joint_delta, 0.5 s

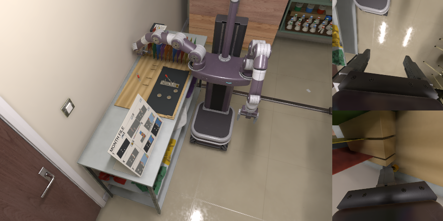R joints 99 64 17 53 -51 49 21, -155 -721 32, -60 -5 -80, 79 7 -60, 0. L joints 7 13 32 103 0 31 -7, 402 228 114, 0 0 -100, 0 100 0, 94. Torso joints 685. Base. Camera 1373 61 1482, -54 -22 -81, -29 95 -6

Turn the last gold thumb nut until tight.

R470456510550588468455500 L500500500500500500499500 B500500500
